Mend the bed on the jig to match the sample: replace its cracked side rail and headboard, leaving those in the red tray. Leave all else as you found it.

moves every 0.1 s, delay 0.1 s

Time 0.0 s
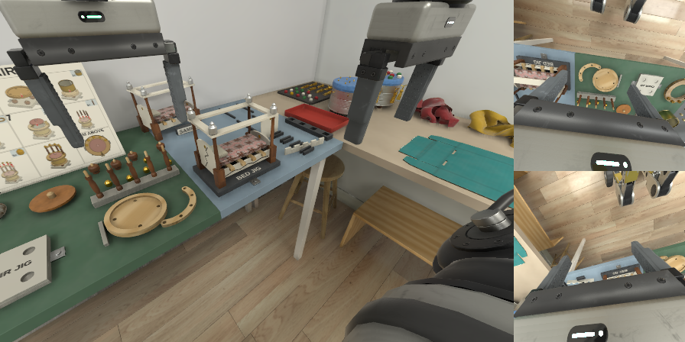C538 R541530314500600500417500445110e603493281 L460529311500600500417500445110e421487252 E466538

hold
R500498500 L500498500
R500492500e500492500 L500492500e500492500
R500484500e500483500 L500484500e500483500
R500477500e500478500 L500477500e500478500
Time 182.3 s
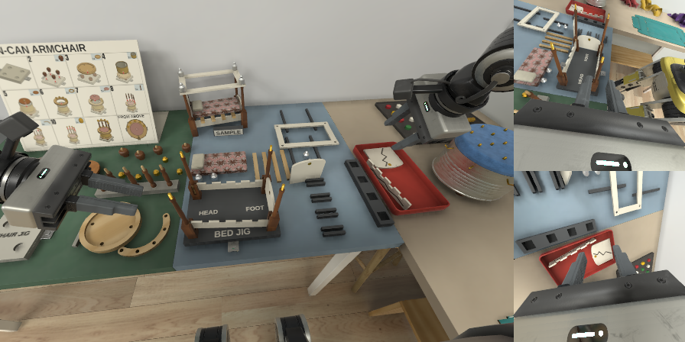C549 R573572339496591541490459590043e624523261 L450571298586550508509500400026e368530232 E494549

R451491475488501499493
R451491475488501499500
R451491475488500499494e472475535
R451491475488500499500
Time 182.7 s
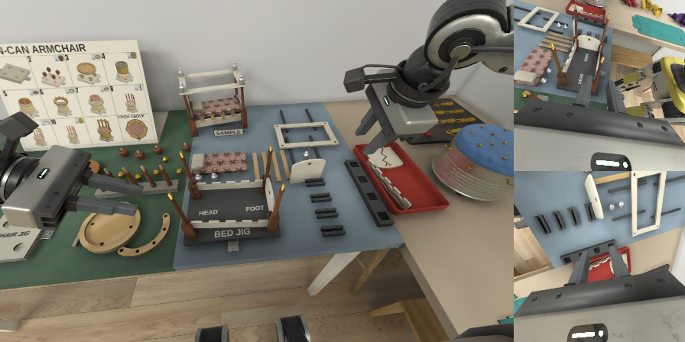C549 R551568329498597524491476597030e616515276 L450571298586550508509500400026e368530232 E494549

R451491475489500499495
R451492475489500500500
R451492476490501500500
R449493477492501501500e459484524
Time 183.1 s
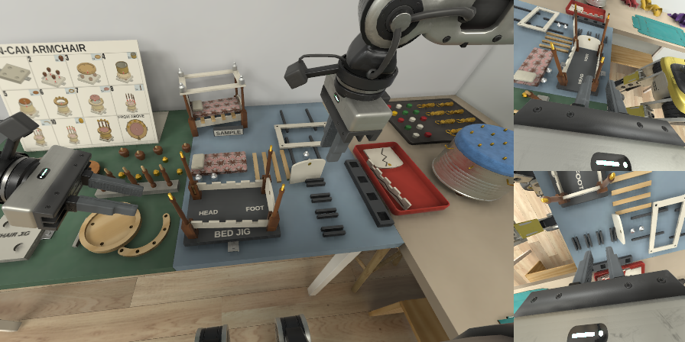C549 R530565318499600508491492599025e601505291 L450571298586550508509500400026e368530232 E494549

R448495478494500503500
R448497480496500504500 L499500500
R448500481498500505497
R451507482499500506500
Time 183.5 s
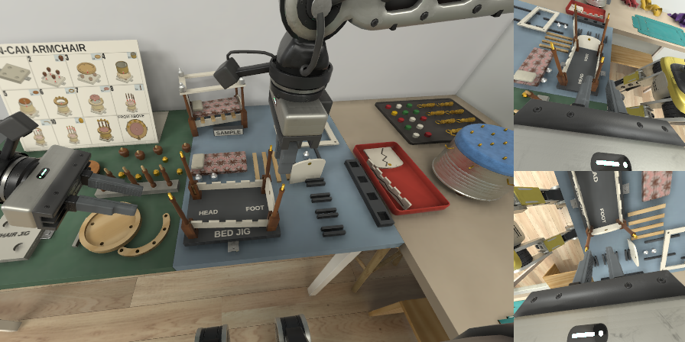C549 R507563309496600500492500600025e583500301 L450571298586550508509500400026e368530232 E494549

R457516484499500506500
R468530488e472509511
R479543492500500503500e478515510
R487547494500500503500
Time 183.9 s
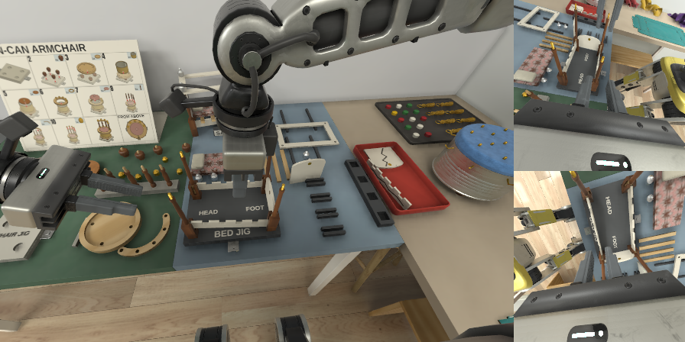C549 R490572303490599499492500600022e568502307 L450571298586550508509500400026e368530232 E494549

R492544495
R494532497500499502500
R496520499
R499509499
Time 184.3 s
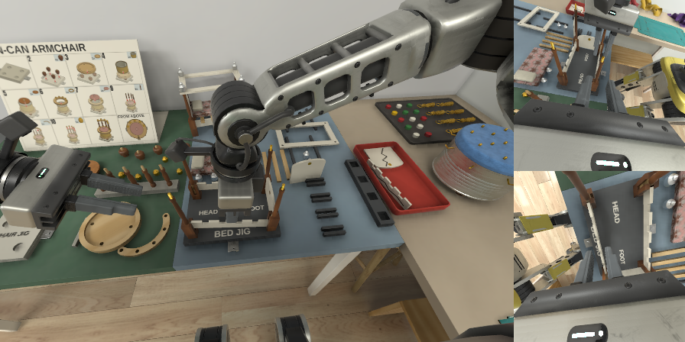C549 R486589301486599498491500600022e562510310 L450571298586550508509500400026e368530232 E494549

hold
hold
hold
R500503500 L505502501
R499508500 L510504501500500499500
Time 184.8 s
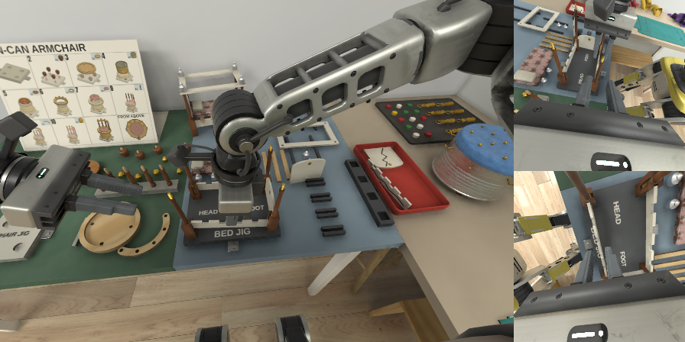C549 R486590301486599499491500600022e561512311 L450571298586550508509500400026e368530232 E494549

R498514500500501500500 L517506502
R498517500500501501500 L522508502500500499500
R498515500 L524509502501500498500
R499510500 L524509502
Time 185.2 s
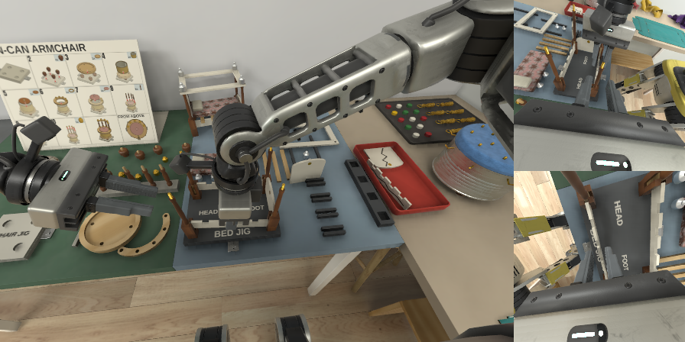C549 R485595301486599499492500600022e560515312 L457573298587549507509500400026e368531237 E494549

R499505500 L518507502500500499500
L512504501
L505502501
L502501500
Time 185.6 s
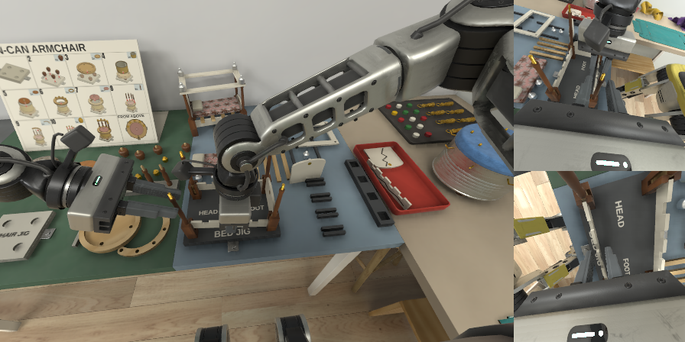C549 R485598301485599499492500600022e559517312 L465576299588547508509500400026e369532243 E494549

L500500500
R500500500500500500478 L500500500500500500474
hold
hold
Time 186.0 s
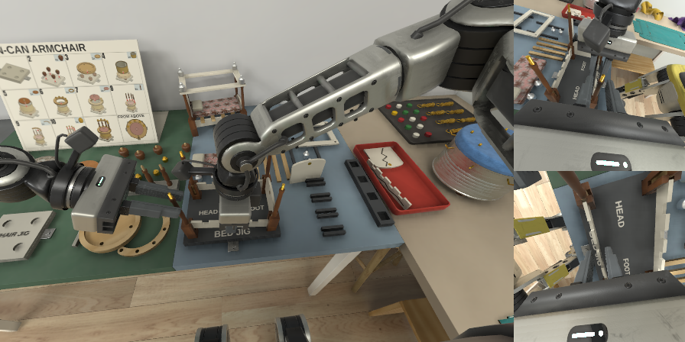C549 R485598301485599499492500600016e559517312 L466576299588547508509500400009e370533244 E494549

hold
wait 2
R500498500500500501500 L501498500500500501500
R501497500500500502500 L502495500500500503500
R501496500500500503500 L503494500500500503500
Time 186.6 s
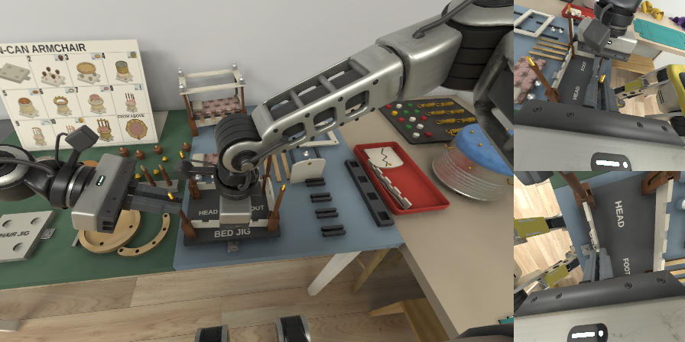C549 R485598301484599499492500600004e559517312 L466576299587548508509500400008e370532244 E494549

R501496500500500503500 L503494501500500503500
R501496500500500503500 L502495501500500503500
R500496500500500503500 L501495500500500503500
R495498500 L496497500
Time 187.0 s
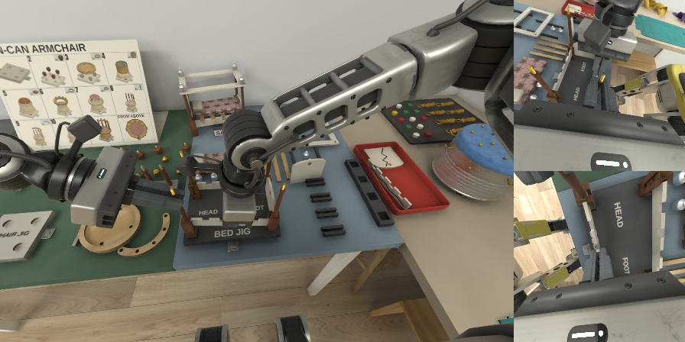C549 R485596301480598499492500600004e563516312 L467573299585552507509500400008e370531245 E494549

R491499499 L491499499500500500500
R488500498 L488500499
R488499498e487499501 L487500498
R488499499500500500500e485497500 L488499499500500499500
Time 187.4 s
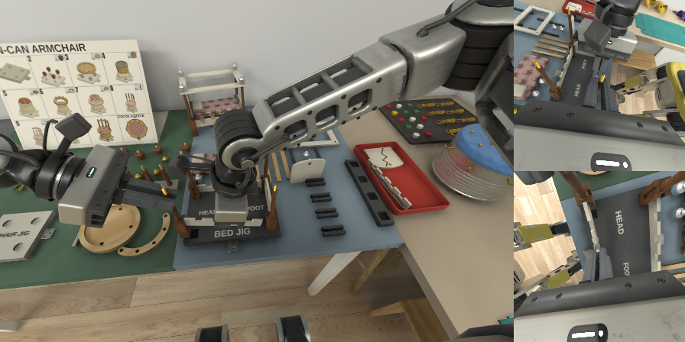C549 R481596300479598499492500600004e560517312 L463573299585553507509500400008e369531243 E494549

R489500499500500499500 L488500499
R493502499500500499500 L491503499500500498500
R498504500500500498500 L495505500501500497500
R499505500500500497500 L497507500500500497500
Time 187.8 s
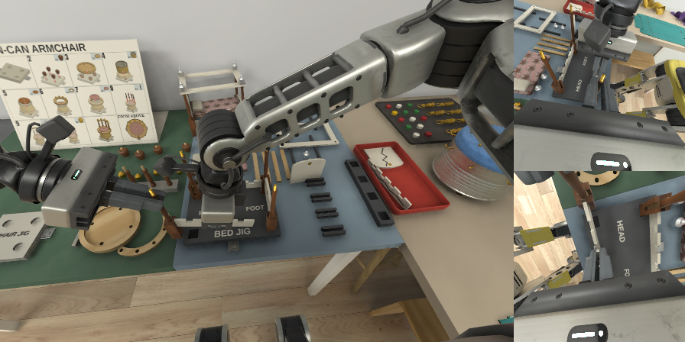C549 R478596300482598499492500600004e554516312 L459573298586551507509500400008e369531239 E494549

R499505500500500497500 L497507500500500497500
R500505500500500497500 L497507499500500497500
R500504500501500497500 L498506500
L498503500500500499500
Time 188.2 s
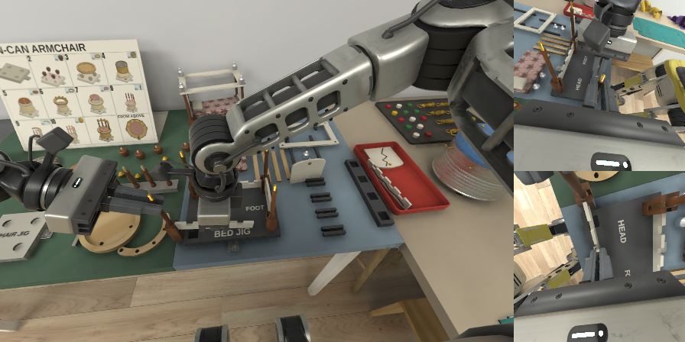C549 R477598300486599499492500600004e551517312 L458577298588547508509500400008e368532238 E494549

L499501500
hold
L500501500500500500500
hold
hold
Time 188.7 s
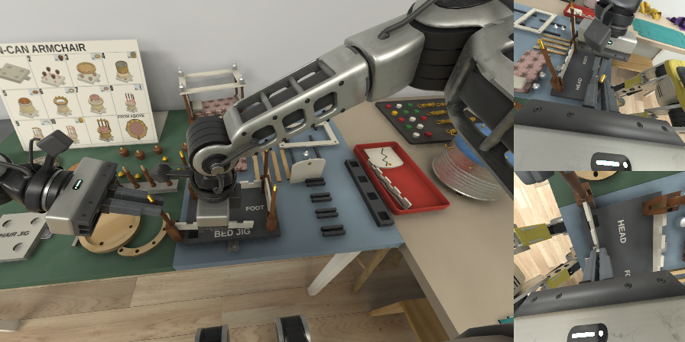C549 R477598300487599499492500600004e550517312 L457577298588546508509500400008e368532238 E494549

R500499500 L501501500
R500497500 L503502500
R500496500 L504503500
R500495500 L505505500
R500494500 L505505500
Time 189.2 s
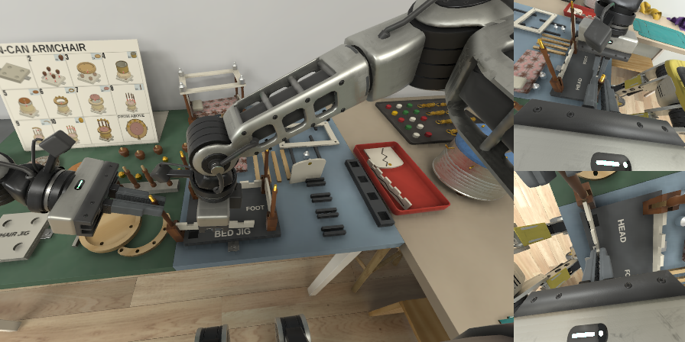C549 R478598300488599499492500600004e550516312 L458577299588546508509500400008e369532238 E494549

R500494500 L505506500
R499494500
R499493500 L503507500
R499490500
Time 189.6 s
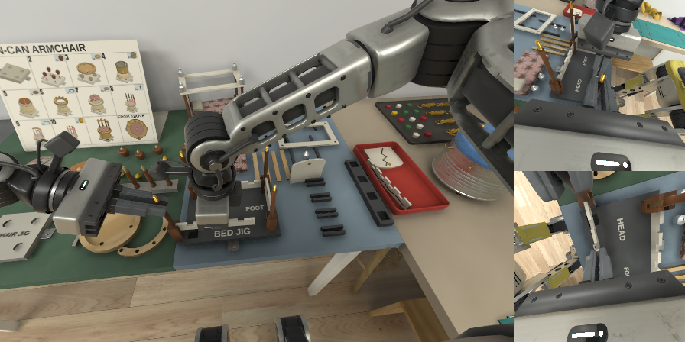C549 R478596300488599500492499600004e550515312 L459578299588546508509500400008e369532239 E494549

R500488500
R502487501499499500500
R504485501499499499500
R507485501500500497500
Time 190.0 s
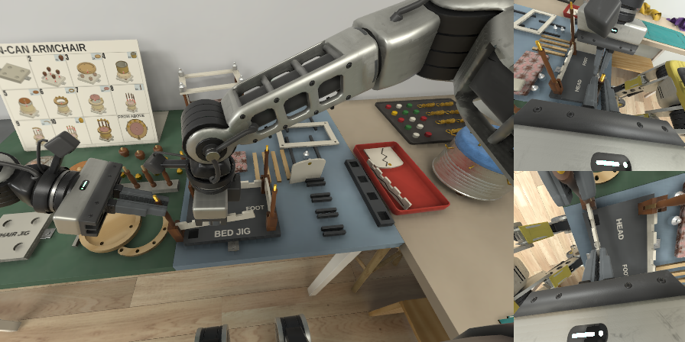C549 R478592300488599499491500600004e551513312 L459578299589546508509500400008e369533239 E494549

R511487501500500496500
R512492501500500496500
hold
hold
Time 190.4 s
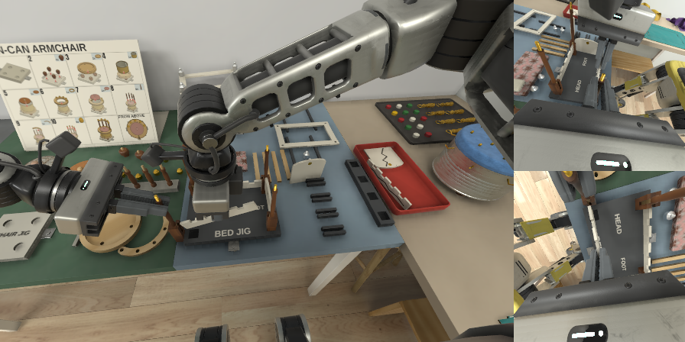C549 R480588300492600500492500600004e552511311 L459578299589546508508500400008e369533240 E494549

R500502501
L501506500
R500499500 L501503500
R500496500 L500499500
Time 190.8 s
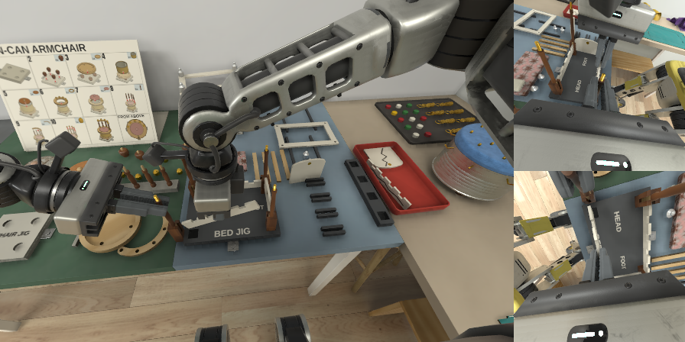C549 R480588300492600499491500600004e552510311 L459578299589546508509500400008e369533240 E494549

R499496502 L499497502
R499497504 L499496504
R498498510 L499498510
R498500516 L498499516e501497512
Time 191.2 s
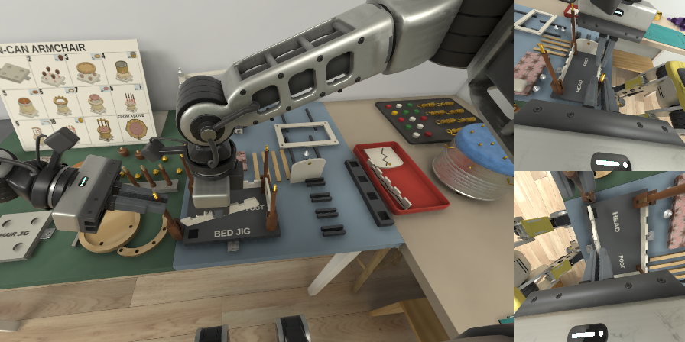C549 R480586301492600499491500600004e553510311 L459576300588546508509500400008e369532240 E494549

R498501518 L498500518
R499501517 L498500517
R500502512 L499502512
R501503507 L500503507
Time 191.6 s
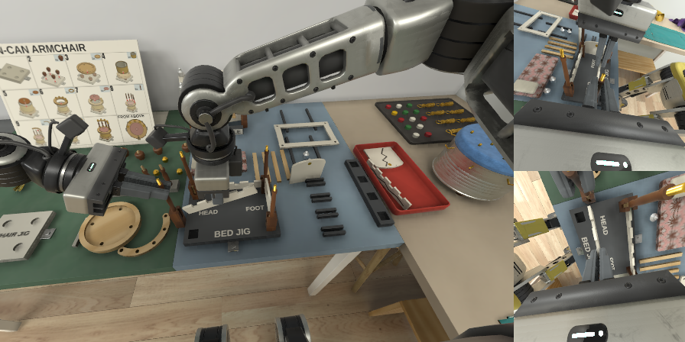C549 R479587309492600499491500600004e553511311 L458577307588546507509500400008e370532245 E494549

R501501503 L502503503
R501498501 L502503501
R501497500 L502503500
R501497500 L502504500
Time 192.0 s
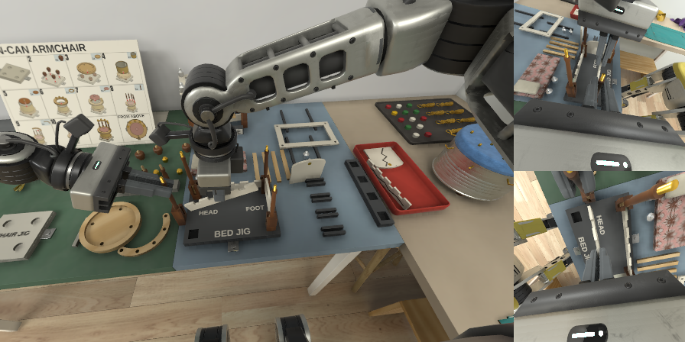C549 R480587310492600499491500600004e553512311 L459578309588546508509500400008e370533248 E494549

hold
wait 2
L500502500
L499499499
L499493494
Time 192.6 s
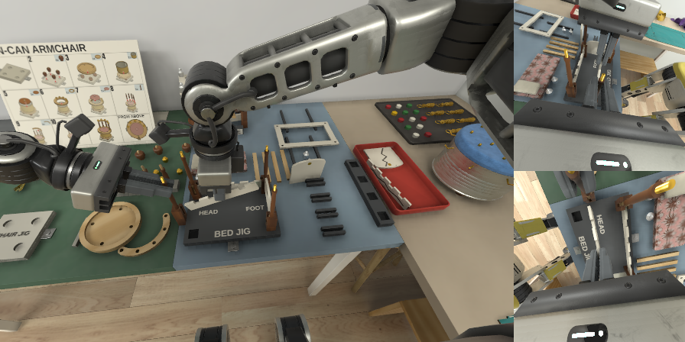C549 R480586310492600499491500600004e554511311 L459578309588546508509500400008e370533248 E494549

R500500500 L500487487
R502504500500500499500 L501487481
R504510501501500497500 L503490478500500499500
R506518501501500495500 L510494484
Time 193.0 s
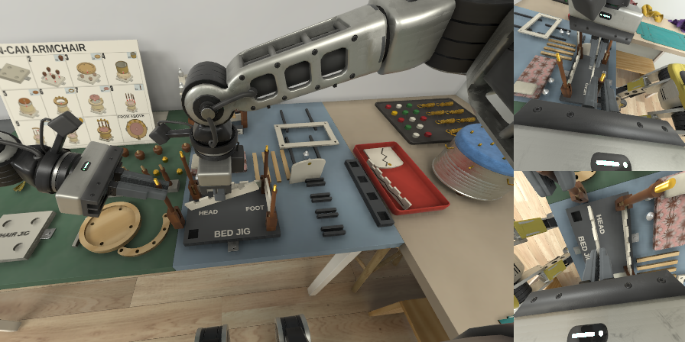C549 R480587310493600499492500600004e554512311 L459574304588546508509500400008e369531242 E494549

R507523501501500494500 L516498492
R505522501 L517501498
R502517501 L514502500
R500515500 L509502500
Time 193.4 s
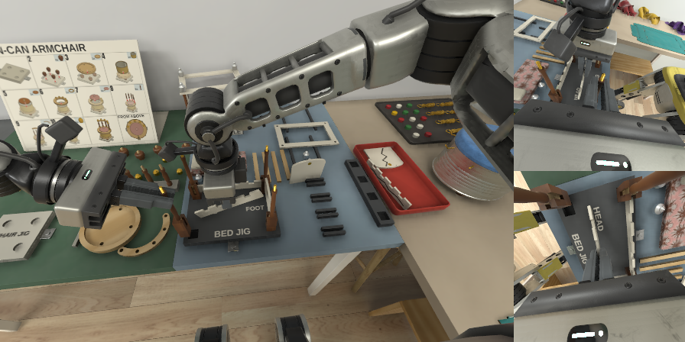C549 R483595310500600500492500600004e551515312 L464572299589546508509500400008e369531242 E494549

R500515499 L503503501
R500514499 L500503501
R499511500
R499507500
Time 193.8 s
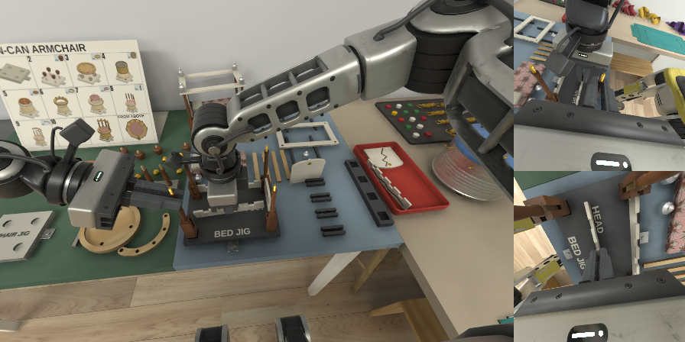C549 R483601311499600501492499600004e550518312 L467573299589545508509500400008e369532244 E494549

hold
hold
hold
R501502500500500498500 L501500500
R501503500
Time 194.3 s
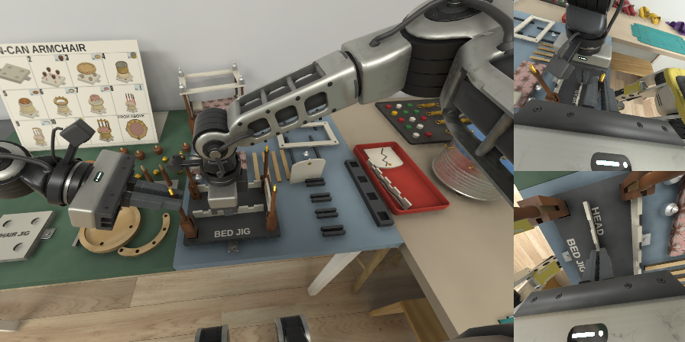C549 R483602311499600500491500600004e550519313 L467573299589546508509500400008e370532244 E494549

R501504500500500497500
L500501500
L500504500
L500505501
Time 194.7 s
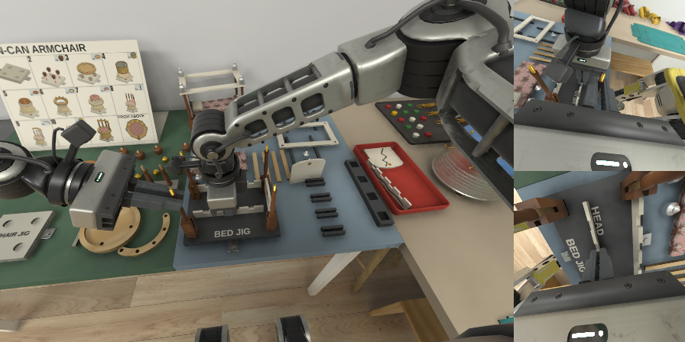C549 R483603311501600500491500600004e549519313 L467574299589545508509500400008e370532244 E494549

L500503501
L500501500
hold
hold
R500497499 L499502500
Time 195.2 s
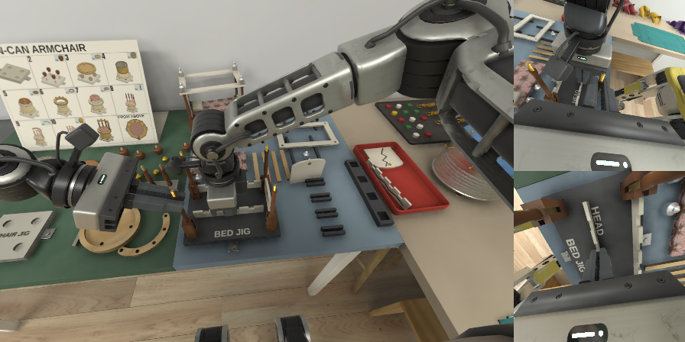C549 R483603311501600500491500600004e549519313 L467575299589546508509500400008e370532245 E494549

R501490499e500492499 L499504500500500499500
R500477500e503484498 L499504500
R500466500e506480497 L500503500500500499500
R500458500e509478496 L500502500
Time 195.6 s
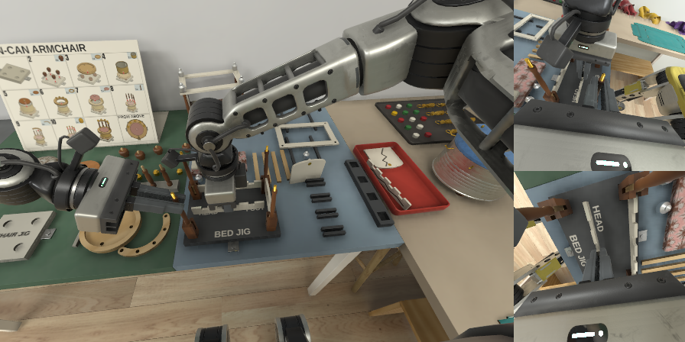C549 R483596310502600500491500600004e549516312 L467576299589545508509500400008e370533244 E494549

R500454500e508475494 L500501500500500500514
R501451500500500501500
R501451500
R500455499 L500500500
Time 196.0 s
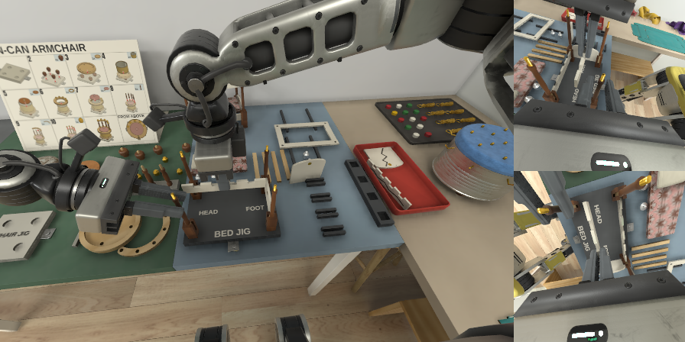C549 R484575310500600501492499600004e553505310 L467577299589544508509500400022e370533245 E494549

R500461498499500500500
R503472490
R505484482
R505495478500499500500 L497502500500500502500
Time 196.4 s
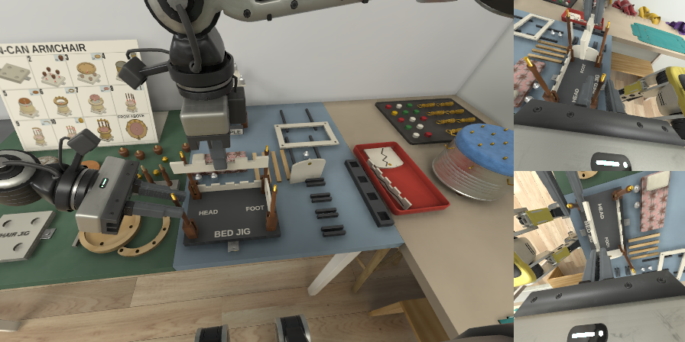C549 R484560307500600500491500600004e556498307 L467577299589544508509500400022e370533244 E494549

R504503480 L495504500500500503500
R502508488 L494505500500500504500
R500510496 L494505499500500504500
R500507499 L497503499499500503500
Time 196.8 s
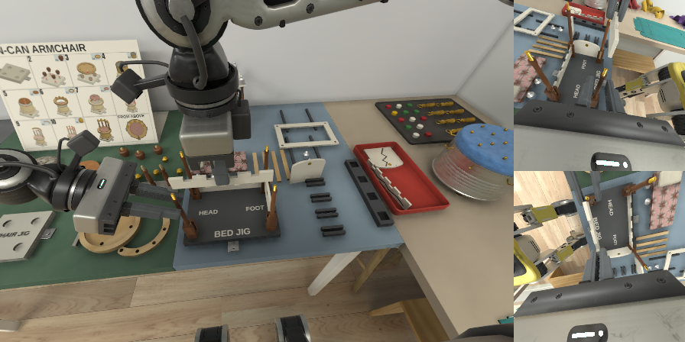C549 R486562301500600500491500600004e557496306 L465578299587549508509500400022e370533244 E494549

R500503500
L500500500
hold
hold
L500500500500500500478
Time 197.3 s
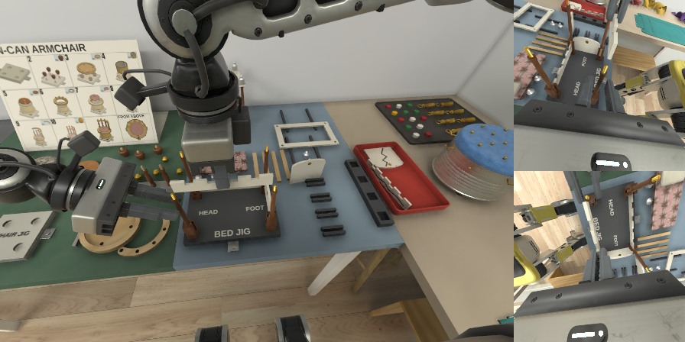C549 R486563301500600500491500600004e557497306 L464579299586550507509500400022e370532244 E494549

hold
hold
hold
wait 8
R500504500
